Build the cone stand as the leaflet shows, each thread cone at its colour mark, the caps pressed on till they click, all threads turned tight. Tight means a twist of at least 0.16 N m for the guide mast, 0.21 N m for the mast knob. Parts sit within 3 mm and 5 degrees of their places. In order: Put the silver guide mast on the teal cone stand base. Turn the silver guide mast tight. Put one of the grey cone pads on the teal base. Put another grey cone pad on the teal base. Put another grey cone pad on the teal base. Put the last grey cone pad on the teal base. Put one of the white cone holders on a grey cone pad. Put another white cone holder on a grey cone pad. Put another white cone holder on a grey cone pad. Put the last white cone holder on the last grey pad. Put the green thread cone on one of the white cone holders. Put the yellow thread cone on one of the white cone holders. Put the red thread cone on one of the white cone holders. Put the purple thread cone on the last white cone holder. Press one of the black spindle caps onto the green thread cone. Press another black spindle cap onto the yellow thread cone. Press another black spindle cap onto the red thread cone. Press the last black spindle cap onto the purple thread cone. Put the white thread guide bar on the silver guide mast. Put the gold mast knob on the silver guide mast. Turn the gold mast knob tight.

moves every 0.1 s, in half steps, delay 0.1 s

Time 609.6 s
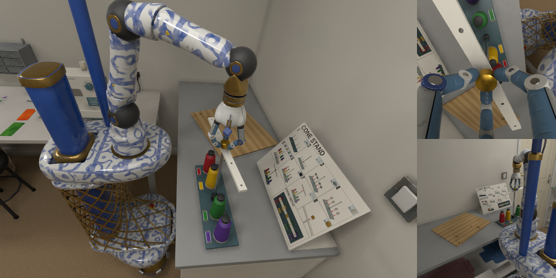C541 R522602367500600500425500566024t500480646i517510646m483510646e449530402

R500498500500600500500
R500498500500608500500m513491493
R500498500501612501500
R500498500501612501500
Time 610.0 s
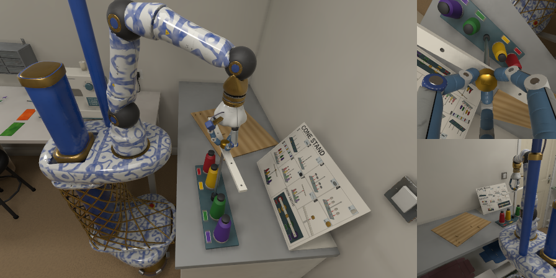C541 R522602367501600500487500599023t500480646i518510646m484510646e449530402

R500498500501612501500
R500498500501612501500
R500498500501610501500
R500498500501610501500
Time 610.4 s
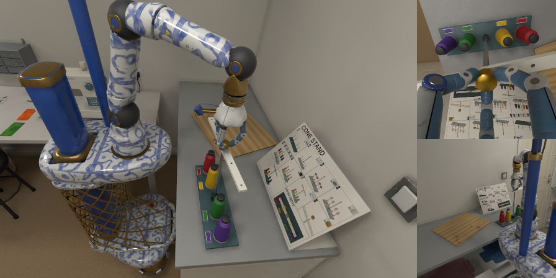C541 R522602367500600501565499576023t500480646i518510646m484510646e450530403

R500498500501610501500
R500498500501612501500
R499498501500612500500
R499498501500610500500
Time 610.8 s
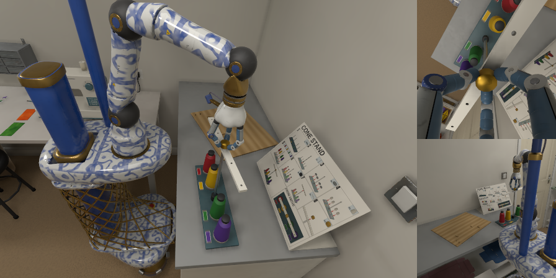C541 R522602367500600501600500504023t500480646i518510646m484510646e450530404

R500498500501612501500
R500498500501612501500
R500498500501612501500
R499498501500612500500e498500496
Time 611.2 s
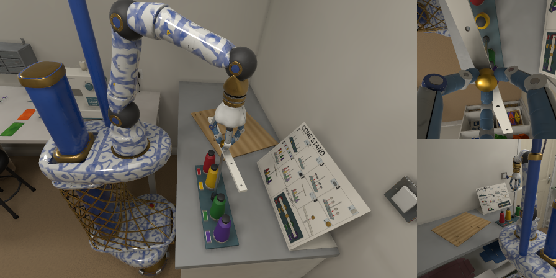C541 R522602367500600500570500429023t500480646i518510646m484510646e450530404

R500498500500610500500
R500498500500612500500
R500498503501612501500
R500498500501612501500
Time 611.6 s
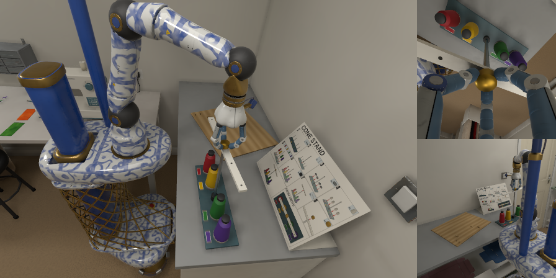C541 R522602367500600500495500400023t500480646i518510646m484510646e450531404

R500498500500610500500
R500498500500610500500
R500498500501612501500
R500498500501612501500
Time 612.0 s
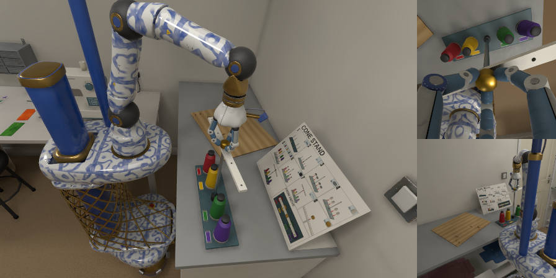C541 R522602367500600501423501436023t500480646i518510646m484510646e450531404

R500498500499610501500
R500498500499610501500i485494494m512490494
R500498500500586500500
R500498500500542500500
